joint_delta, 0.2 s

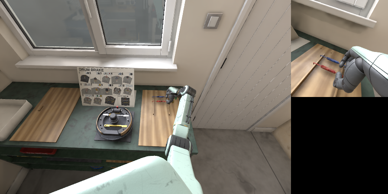R joints -50 38 62 27 -69 -14, 437 628 52, -30 12 -95, 38 93 0, 9, tips 22 35 128, 24 74 130, 8 53 88, -13 48 79. Torso joints 625. Base. Head 70 48. Camera 57 74 804, 23 63 -74, 94 -34 0

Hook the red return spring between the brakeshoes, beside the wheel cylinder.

R498498502498502501498t500503499i501497499m500500500r500500499 B500500500
